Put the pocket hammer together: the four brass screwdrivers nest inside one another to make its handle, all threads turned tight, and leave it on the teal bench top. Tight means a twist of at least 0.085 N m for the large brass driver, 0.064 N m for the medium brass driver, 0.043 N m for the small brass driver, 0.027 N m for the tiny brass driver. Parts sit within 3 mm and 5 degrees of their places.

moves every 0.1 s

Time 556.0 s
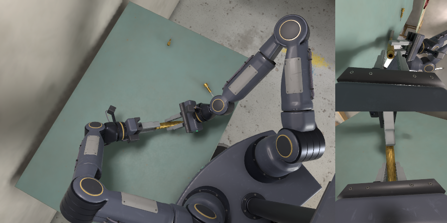C577 R498786301420556481477500597022e593712357 L489780299587545521541411522028e448694236

L501499499456478489500
L501500499471486493500
L501500499489495498500
hold
L501499500501500500492
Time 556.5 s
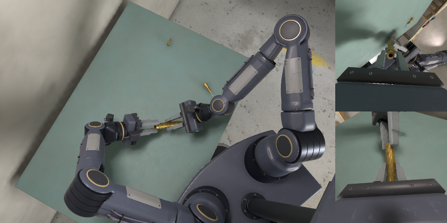C577 R498786301419556481477500597022e593712357 L489780298587545520523427564028e452691241

hold
hold
hold
L501499499500500500492
hold
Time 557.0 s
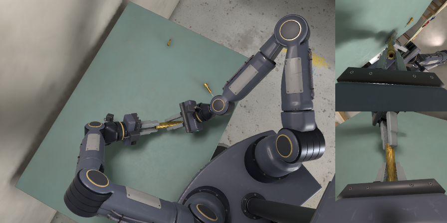C577 R498786301419556481477500597022e593712357 L489780298587545520523427564020e452691241

hold
L501499500500500500492
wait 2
L501499499520510505500
L501499499540520509500e489510485
L501499499548524511500
L500499500548525511500
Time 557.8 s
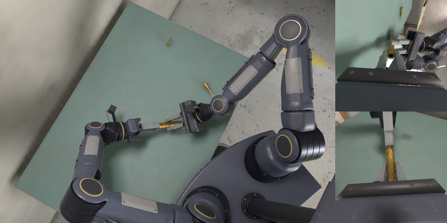C577 R498786301419556481477500597022e593712357 L490780298587545520545411507020e448694236

L501499500548525511500
L501499500549525511500e487518483
L501499499549525511500
L500499499549525511500
L500499500550525511500
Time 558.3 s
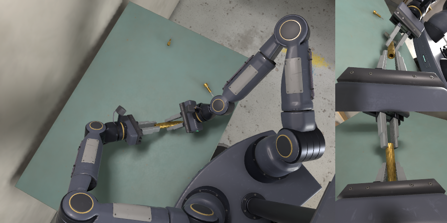C577 R498786301419556481477500597022e593712357 L490780298587545520543449426020e443702228

L500499500549525511500e490522484
L500499500548524511500
L501499500549525511500
L501499500549525511500
L501499500549525511500e492529484
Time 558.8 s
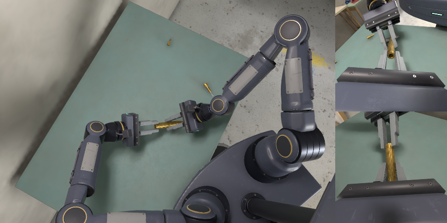C577 R498786301419556481477500597022e593712357 L490780298587545519496546411020e438713220

L501499500549525511500
L500499500548524510500
L501499500548524510500
L501499500548524511500
L501499500548525511500e498532490
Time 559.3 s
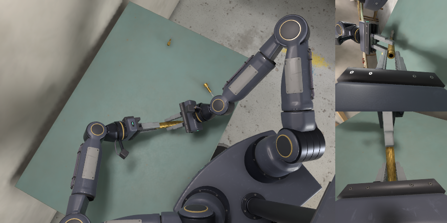C577 R498786301419556482477500597022e593712358 L489780298587545520456589490020e436728213

L501499500549525511500
L501499500549525511500
L501499500549525511500e503535494
L501499500548525511500
L501499500549525511500
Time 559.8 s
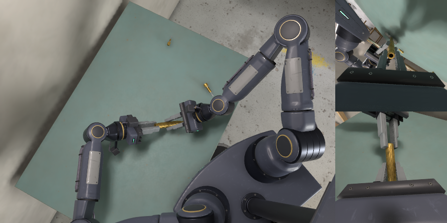C577 R498786301419556482477500597022e593712357 L489780298587546520458545579020e437746209

L501499500548524511500
L501499500549525511500e508533500
L501499500548525511500
L501499500548525511500
L501499499549525511500
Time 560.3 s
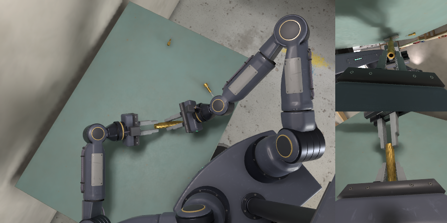C577 R498786301419556482478499597022e593712357 L489780298587545520501458591020e440761209

L502499499549525511500e511529505
L502499500549525511500
L502499500546523510510
L502499500529515506508
hold
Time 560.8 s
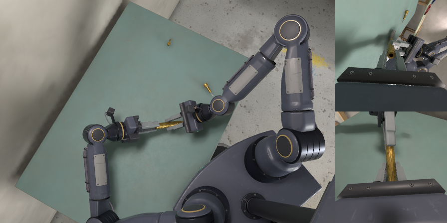C577 R498786301419556482477499597022e593712357 L489780298587545520537414535020e445772211

hold
hold
hold
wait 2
L496496499
L490491498
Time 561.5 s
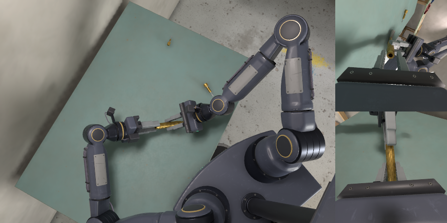C577 R498786300420556481477500597022e593711357 L489779298587545520536414535028e445772211

L486480501498499501500e494488505
L487471505494497501508
L497464513483493502500
L510464520472488502500
L517471522466484504500
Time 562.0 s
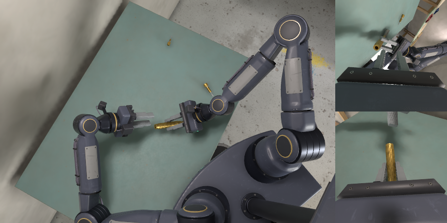C577 R498786300420556481477500597022e593711357 L485766302585550518535422553029e439756218

L519481520464482505500
L520486519465480505500e498458531
L521489519465478506500
L522492520466477507500
L523494519467476508500
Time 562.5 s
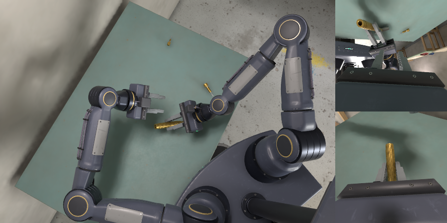C577 R498786301420556481477500597022e593712358 L496757315573568507507482598036e438732235

L523496519469475508500
L523498519470474509500
L523501520471472510500e521468536
L523503519472472511500e524473535
L523505518474471512500e526476534
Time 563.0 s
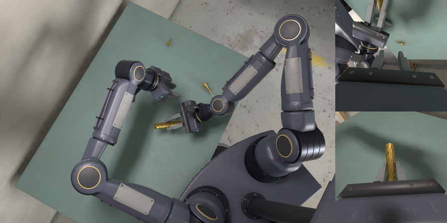C577 R498786301420556481477500597022e593711357 L508757325558581497458533585036e448712253

L523506518475470513500
L523509518476469513500
L521511517478469513500
L521513516479468515500
L520514516481468516500
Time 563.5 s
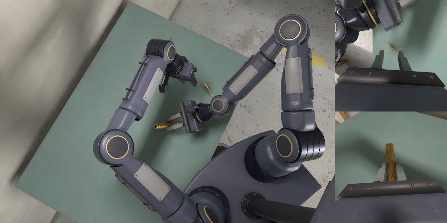C577 R498786301420556481477500597022e593712357 L520763336540591487414542528036e465702271

L520515515483467516500e537497530
L520518515483466517500e539502529
L520521515485467517500e541506528
L521524515488468517500e542510527
L521529514491473515500
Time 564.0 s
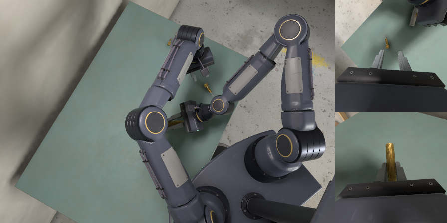C577 R498786301419556481477500597022e593712357 L531773345521595478408512462036e487703287

L518529510494481510500
L512524506497490506500
L506516502
L503508499501499500500
hold
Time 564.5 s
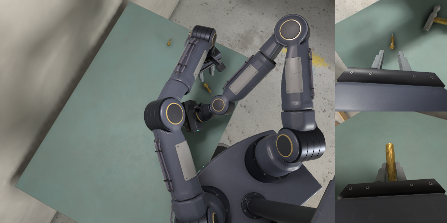C577 R499786301419556481477500597022e593712357 L537785348516596476416500446036e497709292

hold
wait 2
L499499498
hold
L499499498
hold
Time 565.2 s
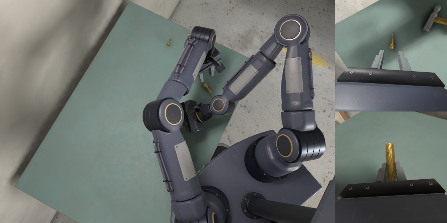C577 R499786301419556481477500597022e593712357 L536785348516596476416501446036e496709292

hold
hold
L500503498
L500508497
L501516495500500501500
L501522495
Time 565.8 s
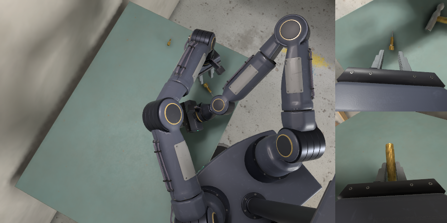C577 R499786301419556481477500597022e593712357 L537790347515596476416500446036e496710292

L502526494
L502525494500499500500
L502519495
L501512496
hold
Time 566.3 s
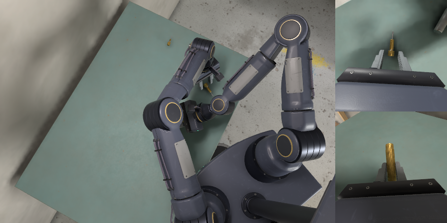C577 R499786301419556481477500597022e593712357 L538800345515596476416500445036e496715294

hold
L500499499
L500499499500500500464
hold
hold
hold
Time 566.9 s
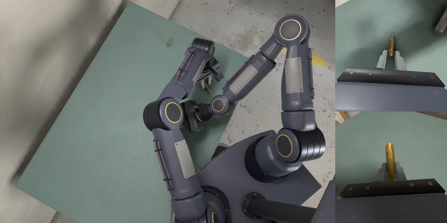C577 R499786301419556481477500597022e593712357 L538800345515596476416500445016e496715294

hold
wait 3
L500493498
L499486498
L494476496500499501500e492488494
L488469492499495501500
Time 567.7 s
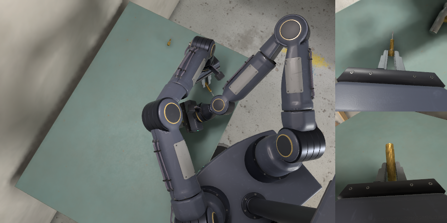C577 R499786301419556481477500597022e593712357 L537795344515596476417499445015e494712292

L479466485498484504500
L470465480496473507500
L465471477494467508500
L462477476493463509500
L463483476494463509500e481476475
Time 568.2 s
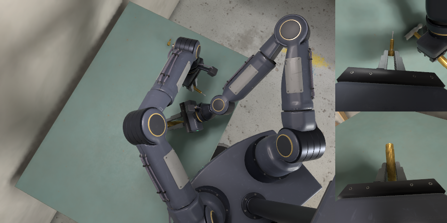C577 R499786301420556481477500597022e593712357 L521779335515596476454485412015e484695281

L462485475494463509500e482478474
L462488474493463509500e486479475
L462489474492463510500e489481477
L462490473488464510500e491487482
L463491472484467508500e493496491
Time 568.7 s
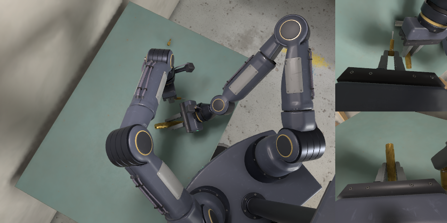C577 R498786301419556481477500597022e593712357 L500773321515595472523469408015e476684268

L460491468478472507500e493504497
L457490465475480504500e490512502
L457492462475491500500e487517505
L457494460476498497500e486520504
L467500464483502496500e487516501
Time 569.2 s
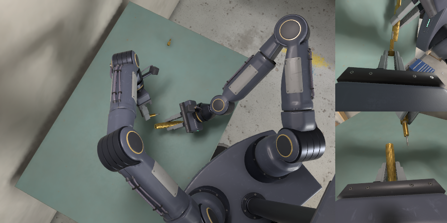C577 R498786301419556481477500597022e593712357 L477768302523577440550438440015e470689267

L479506470490502497500
L494509480495502499500
L503509490498501500500
L505505497
hold
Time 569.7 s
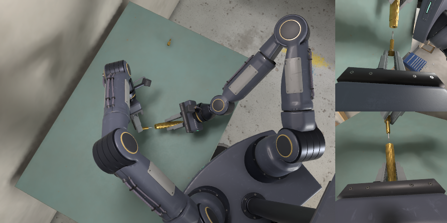C577 R498786301419556481477500597022e593712357 L473772294524570432547431445015e467691266

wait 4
L501499500
hold
hold
L501500499
hold
hold
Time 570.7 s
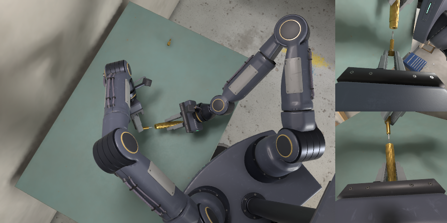C577 R498786301419556481477500597022e593712357 L473772294524570433547431445015e467691266

L504500499500499500500
L507502500501499501500
L511504501
L513506502
L512505502
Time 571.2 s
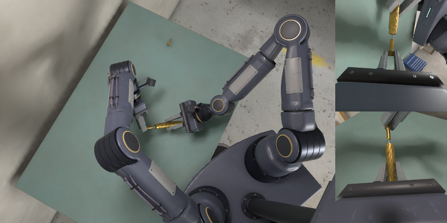C577 R498786301419556481477500597022e593712357 L477774294524571433548432445015e469691267

L509504501
L507503501
L505502500
hold
hold
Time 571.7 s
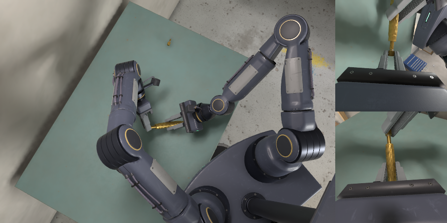C577 R498786301420556481477500597022e593712357 L480776295524571433548432445015e469692268

hold
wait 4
L503501500
L507503501499500501500
L510504501
L510504501
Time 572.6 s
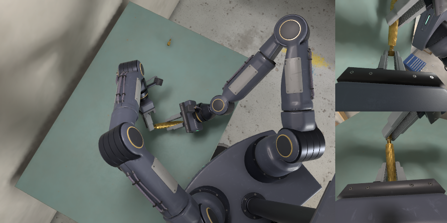C577 R498786301420556481477500597022e593712357 L483777296523570433549432446015e470693270

L509503501
L507503501500500500519
hold
hold
hold
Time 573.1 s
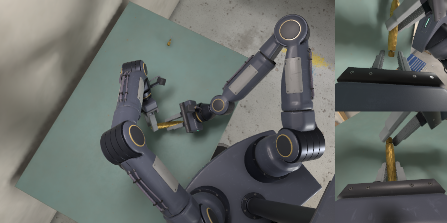C577 R498786301419556481477500597022e593712357 L485779297523570432549432446034e471693271

hold
hold
L501499499503497497500
L502499500506492494500
L501499500511485489500e476499475
L502499500514479484500
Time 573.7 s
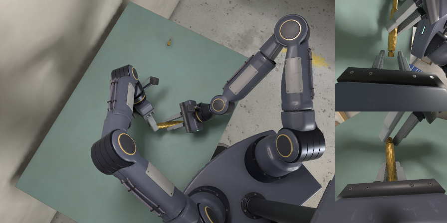C577 R498786301419556481477500597022e593712357 L486779297542573446549432446034e466692265

L502499500513471484500
L502498501509465486500
L501498501500461490500
L501499500492460491500e484500470
L501499500487461490500
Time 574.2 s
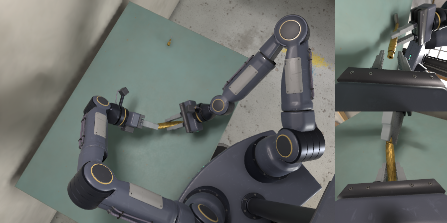C577 R498786301419556481477500597022e593712357 L486778298578562491560422482034e454691245

L500499499484462488500
L500500499481464487500
L501500499479467486500
L501499499476474488500e496502493
L501499499475480491500
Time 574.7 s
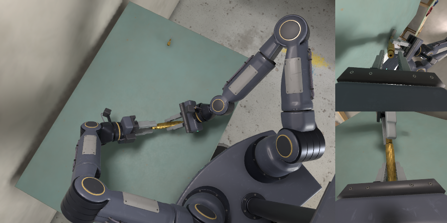C577 R498786300419556481477500597022e593712358 L486778297586546520533418546034e450691237

L501500500480487494500
L501499500487493497500
L501499499494497499500
hold
hold
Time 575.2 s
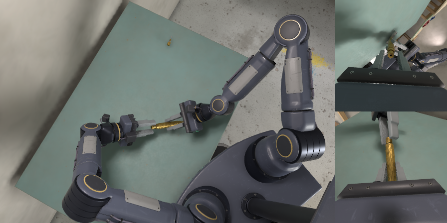C577 R498786301419556481477500597022e593712357 L486778297586546521525425562034e451690238

L501499500500501500500
hold
L501500499500500500500
L501500499500500500494
hold
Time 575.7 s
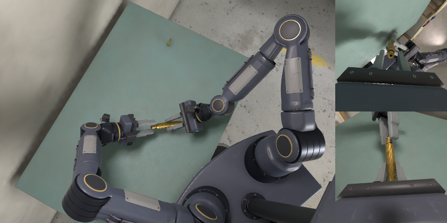C577 R498786301419556481477500597022e593712357 L486778298586546520525426562034e451690238

L501499500500500500466
hold
hold
hold
L501499499504501500500
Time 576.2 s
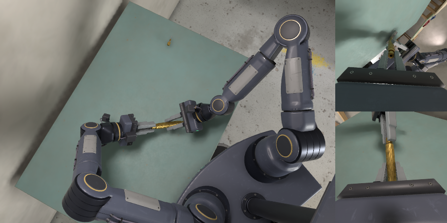C577 R498786301419556481477500597022e593712358 L486778298587546520525426562016e451690239

L501499499520510504500
L501499500538520509500
L500499500547525511500e488513484
L500500499549525511500
L500500499548525511500
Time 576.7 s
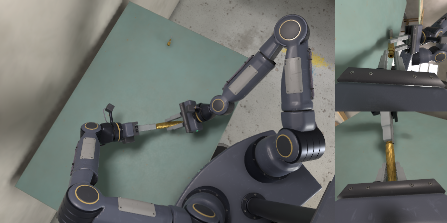C577 R498786301419556481477500597022e593712357 L486778298587545520547412494016e446695232

L501499499548525512500
L501499500549525512500e489518482
L501499500549525511500
L500499500548525511500
L500499500549525512500
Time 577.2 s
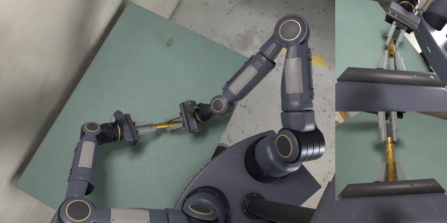C577 R498786301419556481477500597022e593712357 L486778298587546520533478408016e441704224

L501499499548525511500
L501499499547525511500e491526484
L501499500548525511500
L500499500549525511500
L500499500548525511500
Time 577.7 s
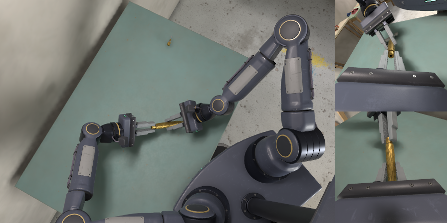C577 R498786301419556481477500597022e593712357 L486778298587545520485562423016e437716215

L501499500548525511500
L501499499548525511500e497530488
L501499499548524511500
L501499500548524511500
Re501500501 L501499500549525512500e500533493
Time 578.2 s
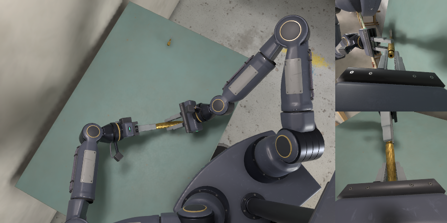C577 R498786301419556481477500597022e593712357 L486778298587545521451586513016e436732209

L501499500547525511500
L500499500548525511500
L500499500548525511500e504532497
L501499499548525511500
L501499500548525512500e507533499
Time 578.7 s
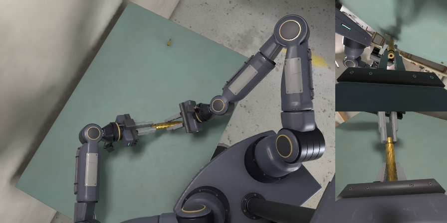C577 R498786300419556481477500597022e593712357 L486778297587546520465527590016e437749207

L501499500549525512500
L501499500549525511500
L500499500549525511500
L500499500548524511500e509527504
L501499499548525511500
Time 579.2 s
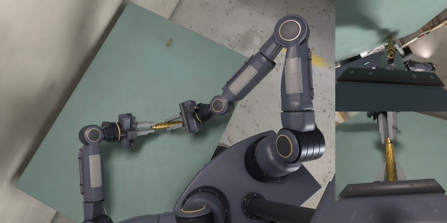C577 R498786301419556481477500597022e593712357 L486779298587545521513440579016e442764208

L501499499548525511500
L501498500546523511510e510521507
L500499500528514507509
hold
hold
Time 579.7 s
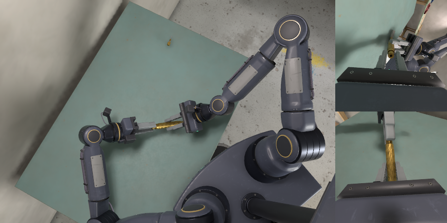C577 R498786300420556481477500597022e593712357 L486779298586546521538413532025e445773211

L501499499500500500500
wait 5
L502498500
hold
L502499500
hold
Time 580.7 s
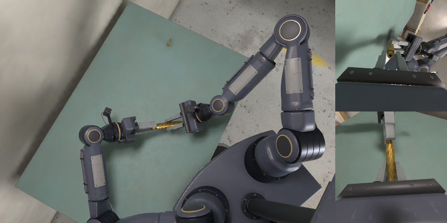C577 R498786300420556481477500597022e593712357 L486778298586546521538413532025e445772211

hold
L501499500480490495500
L501499500460479490500e492483496
L501500499453475489500
L501500499452475489500
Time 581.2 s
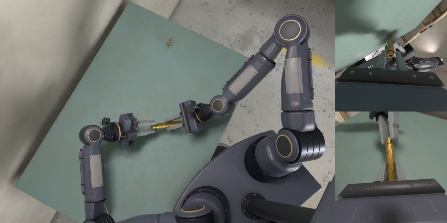C577 R498786301420556481477500597022e593712357 L487778298587546521511443581025e442766209

L501499499452475489500e491476496
L501499500452474488500
L501499500452474488500
L501499499452475489500e493473499
L501500499452475489500
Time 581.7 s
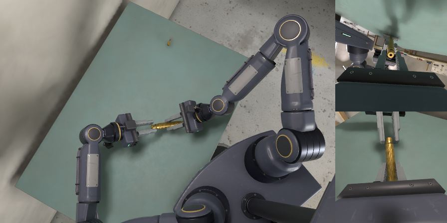C577 R498786300420556481477500597022e593712357 L487778298586546521467519592025e438752207

L501500499451474488500
L500499500452474488500
L501499500453475489500
Re501501500 L501499500453475489500e498471507
L501499499452475488500
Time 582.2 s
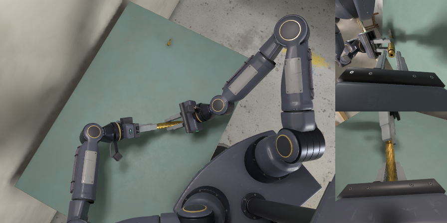C577 R498786301420556481477500597022e593712357 L487778298586546521452587508025e436735209

L501499499452475488500
L501499500453475489500
L501499499452475489500e502474510
Re499497499 L501500499452475488500
L501500499452475488500
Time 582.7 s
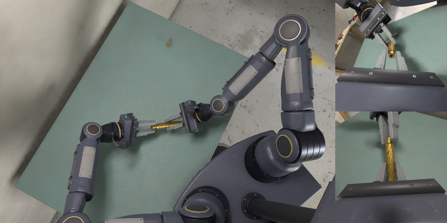C577 R498786301420556481477500597022e593712357 L487779298587546521487559421025e437719214

L501499499453475489500
L501498500452474489500
L501499500452474489500
L501500500452475489500
L501500499452475488500e508482516
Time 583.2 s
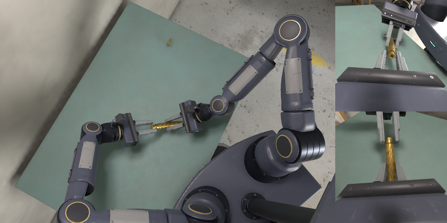C577 R498786301420556481477500597022e593711357 L487778298586546520535473410025e441705223

L501499499452474488500
L501499499452475489500
L501499500452475489500e509485517
L501499500453475489500
L501500499452474488500
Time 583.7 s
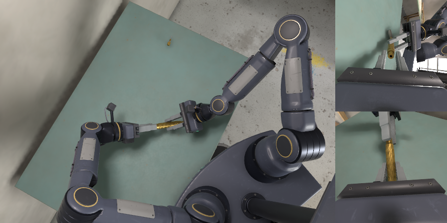C577 R498786301420556481477500597022e593711357 L486778298587546521548413488025e446696231

L501500499452474488500
L501499499453475489500e510490515
L501499499456477489500
L501499500471485493500
hold
